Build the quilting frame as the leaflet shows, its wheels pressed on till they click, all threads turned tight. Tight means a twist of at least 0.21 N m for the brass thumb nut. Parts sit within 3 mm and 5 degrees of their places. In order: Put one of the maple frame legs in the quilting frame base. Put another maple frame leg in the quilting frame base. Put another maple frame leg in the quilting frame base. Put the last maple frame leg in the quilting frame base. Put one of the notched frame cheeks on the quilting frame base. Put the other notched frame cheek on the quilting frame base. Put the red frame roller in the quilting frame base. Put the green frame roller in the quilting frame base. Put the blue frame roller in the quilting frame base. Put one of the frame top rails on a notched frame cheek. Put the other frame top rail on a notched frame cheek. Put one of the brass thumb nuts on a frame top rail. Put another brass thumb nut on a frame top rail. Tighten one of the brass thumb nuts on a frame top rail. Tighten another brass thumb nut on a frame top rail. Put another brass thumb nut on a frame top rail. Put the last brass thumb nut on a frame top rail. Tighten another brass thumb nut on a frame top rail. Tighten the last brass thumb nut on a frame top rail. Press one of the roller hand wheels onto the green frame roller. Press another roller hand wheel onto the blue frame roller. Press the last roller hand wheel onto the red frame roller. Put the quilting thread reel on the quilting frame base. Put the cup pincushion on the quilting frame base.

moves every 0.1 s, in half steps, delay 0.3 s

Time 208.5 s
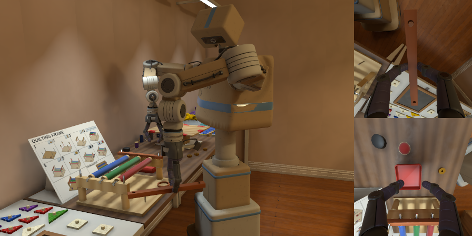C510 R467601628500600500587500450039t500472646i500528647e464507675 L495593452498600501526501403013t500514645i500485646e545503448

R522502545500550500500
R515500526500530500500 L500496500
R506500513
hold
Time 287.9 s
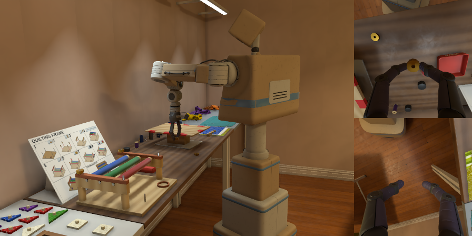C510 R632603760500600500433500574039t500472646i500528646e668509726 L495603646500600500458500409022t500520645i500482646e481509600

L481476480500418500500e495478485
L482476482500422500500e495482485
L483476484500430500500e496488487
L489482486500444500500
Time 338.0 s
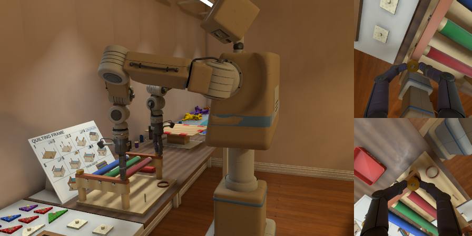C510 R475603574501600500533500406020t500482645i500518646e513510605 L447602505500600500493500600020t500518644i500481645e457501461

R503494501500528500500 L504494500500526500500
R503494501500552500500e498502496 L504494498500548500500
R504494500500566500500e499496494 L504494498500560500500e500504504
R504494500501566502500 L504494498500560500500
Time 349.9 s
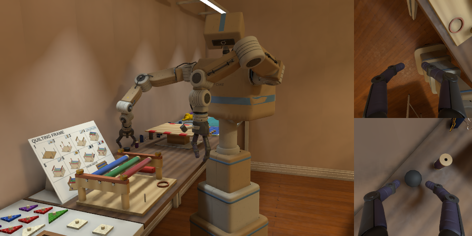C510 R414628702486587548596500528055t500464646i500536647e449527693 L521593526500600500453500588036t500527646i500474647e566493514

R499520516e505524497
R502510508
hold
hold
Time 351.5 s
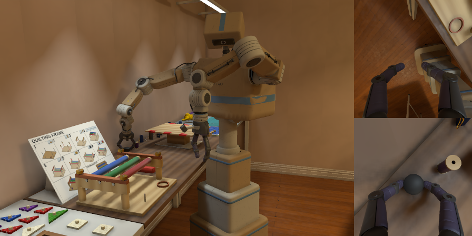C510 R413634705486587548596500529040t500472646i500529647e450532694 L521593526500600500453501588036t500527646i500474647e566493514

Rt500541476
Rt500540477
hold
hold
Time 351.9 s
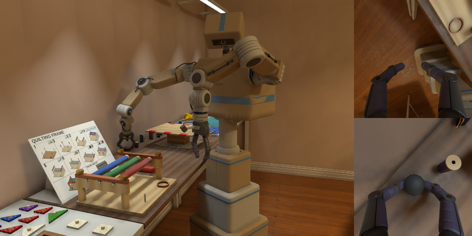C510 R413634705486587548596500529036t500476644i500529646e450532694 L521593526500600500453501588036t500527646i500474647e566493514

R508476494
R515456481
R536454451493500499500
R556466424487502495500
R568474402481500493500
R575478393481500493500
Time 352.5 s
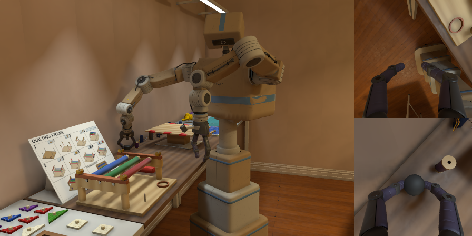C510 R414630703486587547596500529036t500476644i500529646e450529695 L521593526500600500452501588036t500527646i500474647e566493514

R577480392481500493500e491484462
R577480392481502493500e490480452
R579480388481502493500e491478444
R579480388481500493500e494484441
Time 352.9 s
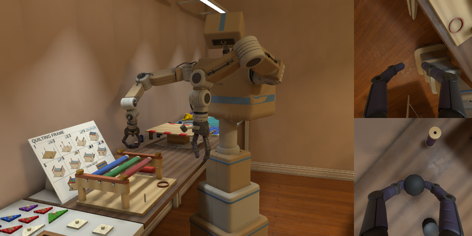C510 R427625685488592537596501529036t500476644i500529646e449525696 L521593526500600500452501588036t500527646i500474647e566493514

R577482394481500493500e497492444
R578482391480500492500e500498445
R578482391480500492500e503502441
R577482394481500493500e506504435
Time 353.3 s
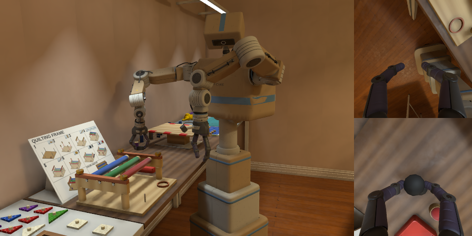C510 R442621662491597525596501529036t500476644i500529646e447521686 L521593526500600500452501588036t500527646i500474647e566493514

R573484398481500493500e509502436
R570486402483500493500e512504437
R557488419487500495500e512508447
R545490441489500496500e510506462
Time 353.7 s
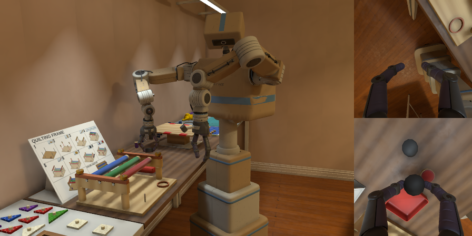C510 R458618639496599511596501528036t500476644i500529646e448521674 L521593526500600500453501588036t500527646i500474647e566493514

R525494468492500497500
hold
hold
hold
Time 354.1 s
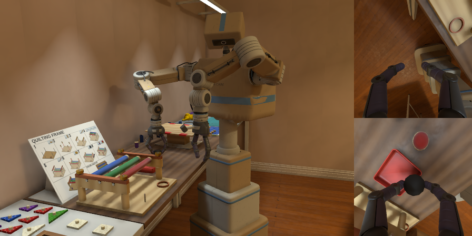C510 R470616621499600502596500528036t500476644i500529646e450522662 L521593526500600500453500588036t500527646i500474647e566493514

hold
hold
R501498502
R500498504
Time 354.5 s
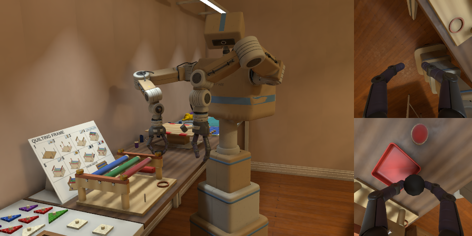C510 R471616620500600500596500529036t500476644i500529646e450522662 L521593526500600500453500588036t500527646i500474647e566493514

hold
hold
hold
B501501496
B506505485
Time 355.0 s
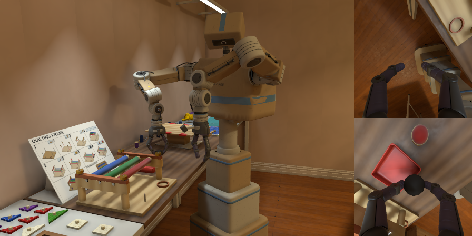C510 R471616620500600500596500529036t500476644i500529646e450522662 L521593526500600500452500588036t500527646i500474647e566493514

Rt500540478i500440455 B513511469
B520517453
B525520441
B528522433
B531524427
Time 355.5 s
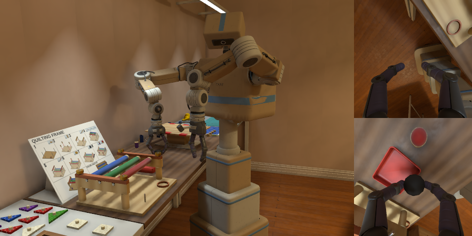C510 R470616622500600500597500524036t500476644i500529646e451522664 L516593525500600499456501590036t500527646i500474647e560493511

B530524429
B528522435
B524520442
B518515456
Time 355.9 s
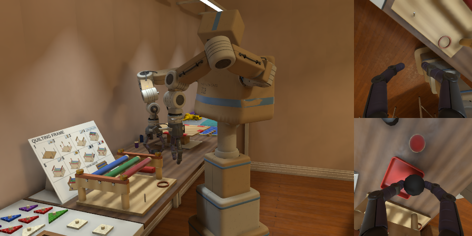C510 R466616626500600500600500506036t500476644i500529646e455522671 L493593522500600500474500597036t500527646i500474647e534493501

B512510471
B505505487
B503506488
B505512476
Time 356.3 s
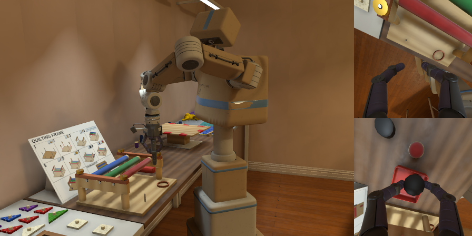C510 R463616630500600500599500489036t500476644i500529646e460522677 L473593523500600500490500600036t500527646i500474647e510493495

B509519460
B513526446
B516531436
B518534430
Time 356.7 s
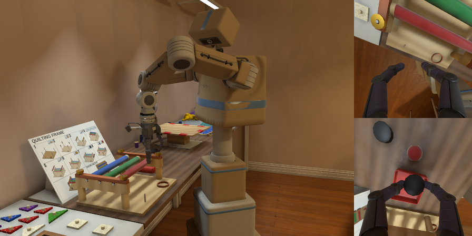C510 R464616632500600500599500484036t500476644i500529646e463522678 L468593525500600499496501600036t500527646i500474647e503493494

B517534430
B517533431
B515529440
R503498501 B512523452
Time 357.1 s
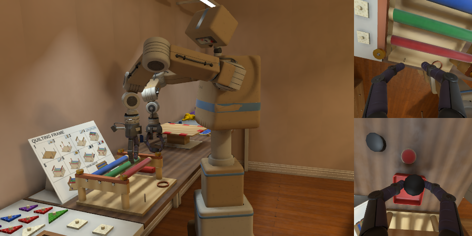C510 R466616633500600500594500467036t500476644i500529646e474522680 L452593527500600500513500599036t500527646i500474647e482493492

B508516467
B504508484
hold
hold
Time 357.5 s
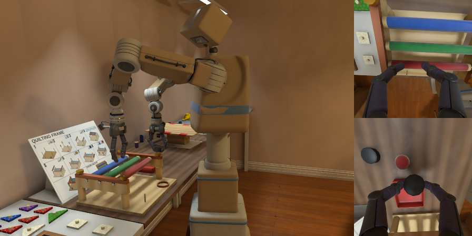C510 R470616635500600500587500451036t500476644i500529646e486522679 L437593533500600500530500595036t500527646i500474647e460493493

hold
hold
R499492489495496509500 L498500492500490500500t500497500i500504500
R497488479493490521500 L495500485500476500500t500494500i500506500
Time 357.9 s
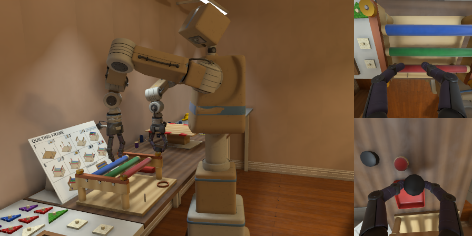C510 R471616635500600500586500448036t500476644i500529646e488522679 L435593535500600500533500594036t500527646i500474647e456493494

R493482468486482536500 L490502474500456500500t500490497i500516495
R490476456481474547500t500539479i500440454 L483504466500442500500t500497500i500504500
R488472443477468558500 L480504459500430500500t500497501i500504501
R487470437475466563500 L478506455500424500500t500499502i500500502
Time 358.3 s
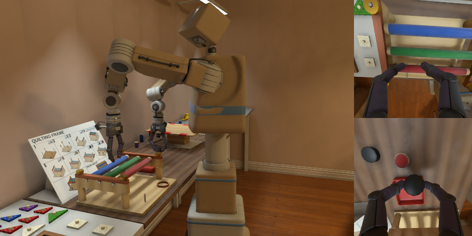C510 R470615633493600497587504451036t500476644i500529646e489522681 L434593533500600500525500597031t500524646i500476647e457494493

R488472443475470559500 L481506460501430502500t500497501i500502501
R488474452478474555500 L483506464501436502500t500491497i500514495
R488474457479474552500 L483502466500440500500t500498500i500501500
R484474457478474555500 L483504464500438500500
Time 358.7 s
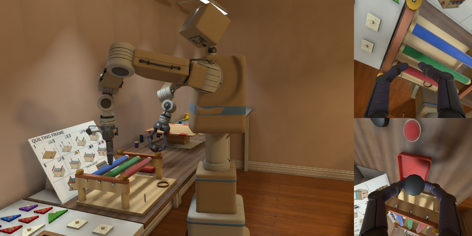C510 R466610622460589477589532468036t500476644i500528646e497528690 L430595525500600500478500598019t500519646i500483647e457497486

R479474457476472561500 L481506460498432501500
R478476459478474560500e543558488 L479506461498428501500
R482478462480476554500 L484508468500432500500
R490484469486482540500 L487512473500452500500
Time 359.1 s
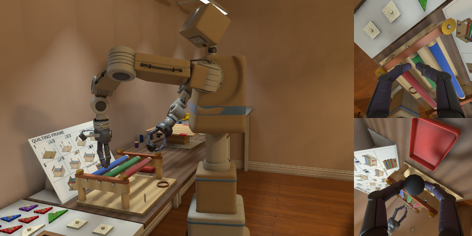C510 R463605611439565455578558477036t500476644i500528646e516545699 L426596518500600500437500578010t500515646i500488646e457501481

R497488479490490525500 L492516479500474500500
R499494489495494513500 L497512488
hold
L502498499
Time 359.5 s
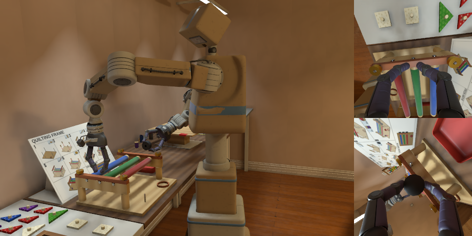C510 R459600603430534437557579479036t500476644i500528646e522554696 L422599511500600500409500542014t500516646i500485646e458504478

hold
R502498499
R499514494 L504506500
R497534488 L504518498
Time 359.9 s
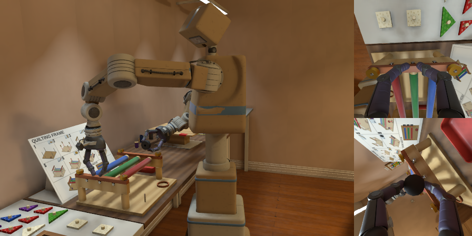C510 R458599601430529435553582479036t500476644i500528646e523556695 L421601509500600500408500538014t500516646i500485646e458506478

R495546485 L504522498
R492546484498500501500 L503516501
R493534481 L503512501
R495516480 L503510501
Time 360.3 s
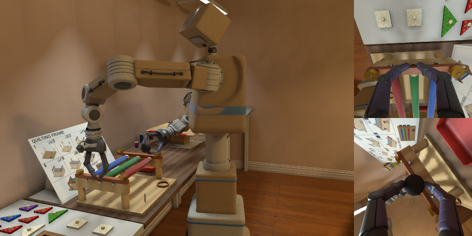C510 R458604600430529435553582479036t500476644i500528646e522558693 L421603509500600500408500538014t500516646i500485646e458507478

R496504482 L503506501
R495500485
R497498488
R499496489
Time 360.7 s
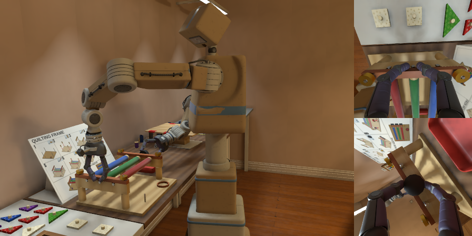C510 R456611596430528434553582478036t500476644i500528646e521563687 L421606509500600500408500538014t500516646i500485646e457509479

R499496494
hold
hold
hold
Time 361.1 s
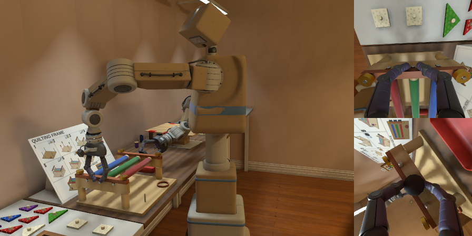C510 R455611593430528435553582478036t500476644i500529646e519564685 L421607509500600500408500538014t500516646i500485646e457509479

R500498496 L504498503
R499498489 L505498506
R498498486 L506498508
R498498486 L505496506
R496496487 L506496508
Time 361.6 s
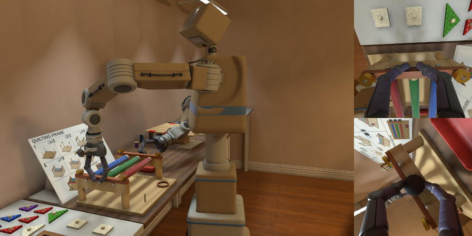C510 R454611593430528435553582478036t500476644i500529646e519564685 L421607509500600500408500538014t500516646i500485646e457509479

R497496484 L507496510
R495496480 L508498512
R494496478t500541476i500441459 L507498514
R496496478 Le495496509
